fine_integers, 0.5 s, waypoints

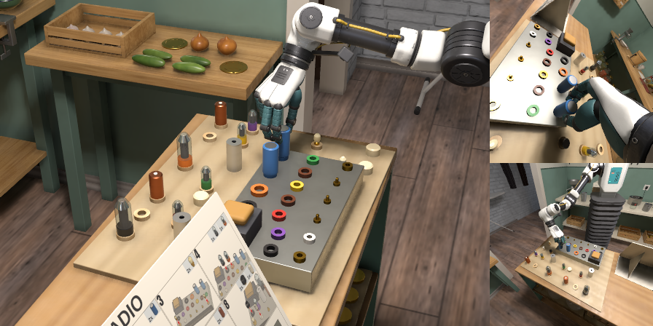R 524 -419 122, 0 0 -100, 66 75 0, 25, tips 15 26 124, 23 67 126, 7 66 125, -10 40 60, -21 39 54. Base. Camera 636 896 882, -2 -84 -53, -100 3 0
52395,-41935,12187,-11050,-29400,-22,2537,1461,2586,12424,2345,6668,12559,667,6578,12508,-953,4040,6021,-2077,3918,5416,0,0,0

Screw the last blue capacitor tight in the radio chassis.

52347,-41864,12178,-23168,-21240,54,945,1714,4311,11919,2252,5545,12246,601,5663,12198,-999,4175,5651,-2089,4023,5180,12,-12,0
